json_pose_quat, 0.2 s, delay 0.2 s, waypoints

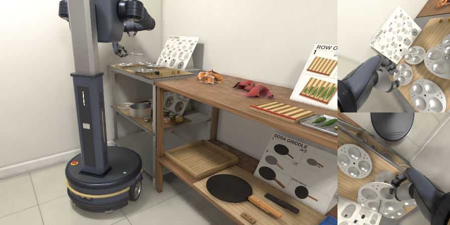R 441 12 982, 66 -60 -45, -34 29 -89, 0, tips 15 41 124, 22 54 124, 6 54 124, -10 43 56, -22 42 51. L 658 63 1120, 0 0 -100, -45 89 0, 21, tips 15 -29 124, 23 -65 126, 6 -65 125, -10 -40 66, -21 -40 60. Base. Camera -1332 -841 1168, 91 26 -33, 28 -96 2
{"right": {"position": [0.441, 0.012, 0.982], "rotation": [0.207, -0.349, 0.776, -0.482], "gripper": 0.000, "thumb": [0.015, 0.041, 0.124], "index": [0.022, 0.054, 0.124], "middle": [0.006, 0.054, 0.124], "ring": [-0.010, 0.043, 0.056], "little": [-0.022, 0.042, 0.051]}, "left": {"position": [0.658, 0.063, 1.120], "rotation": [0.001, 0.233, -0.973, 0.001], "gripper": 0.021, "thumb": [0.015, -0.029, 0.124], "index": [0.023, -0.065, 0.126], "middle": [0.006, -0.065, 0.125], "ring": [-0.010, -0.040, 0.066], "little": [-0.021, -0.040, 0.060]}, "base": [0.000, 0.000, 0.000]}

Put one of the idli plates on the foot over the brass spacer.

{"right": {"position": [0.441, 0.011, 0.917], "rotation": [0.196, -0.355, 0.793, -0.455], "thumb": [0.018, 0.074, 0.106], "index": [0.020, 0.041, 0.118], "middle": [0.004, 0.034, 0.112], "ring": [-0.011, 0.042, 0.056], "little": [-0.021, 0.041, 0.051]}, "left": {"position": [0.658, 0.062, 1.120], "rotation": [-0.002, 0.239, -0.971, 0.004], "middle": [0.006, -0.064, 0.125], "ring": [-0.010, -0.040, 0.064], "little": [-0.021, -0.039, 0.059]}, "base": [0.001, 0.000, 0.001]}
